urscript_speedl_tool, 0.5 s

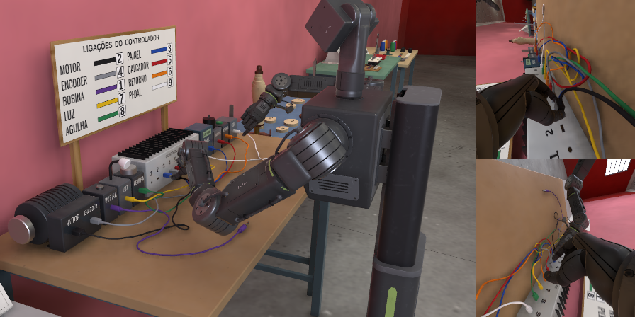R 40 482 1667, -55 81 18, -30 0 -95, 14, tips 12 21 104, 13 58 105, 6 36 62, -8 34 55, -18 33 50. L -182 594 1520, -64 71 29, -39 2 -92, 7, tips 11 -26 104, 13 -54 105, 6 -38 52, -9 -36 47, -18 -36 43. Base. Camera 652, 1 33 94, 100 -2 0

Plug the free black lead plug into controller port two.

speedl(in_tool([0.000, 0.000, 0.000, 0.00, 0.00, 0.00]), a=5) # right
rq_move(210) # right
set_thumb([0.000, 0.000, 0.000]) # right
set_index([0.000, 0.000, 0.000]) # right
set_middle([0.000, 0.000, 0.000]) # right
set_ring([0.000, 0.000, 0.000]) # right
set_little([0.000, 0.000, 0.000]) # right
speedl(in_tool([0.000, -0.001, 0.002, 0.00, 0.00, 0.00]), a=5) # left
rq_move(255) # left
set_thumb([-0.004, 0.031, 0.017]) # left
set_index([-0.007, -0.027, 0.016]) # left
set_middle([0.000, 0.000, 0.000]) # left
set_ring([0.000, 0.000, 0.000]) # left
set_little([0.000, 0.000, 0.000]) # left
set_base([0.000, 0.000, 0.000])
